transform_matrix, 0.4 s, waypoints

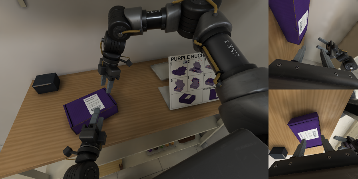R 545 -72 187, -6 34 -94, -98 -18 0, 50. L 424 -6 154, 91 -42 -7, 9 2 100, 50. Base. Head -24 46. Camera 124 -32 584, 64 -28 -72, -40 -91 0
right matrix: 0.169 -0.984 -0.057 0.545 -0.925 -0.178 0.335 -0.072 -0.340 -0.004 -0.940 0.187; gripper: 0.050
left matrix: 0.415 0.088 0.906 0.424 0.908 0.019 -0.418 -0.006 -0.053 0.996 -0.072 0.154; gripper: 0.050
base: 0.000 0.000 0.000
head: -0.417 0.803

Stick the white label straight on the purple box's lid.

done
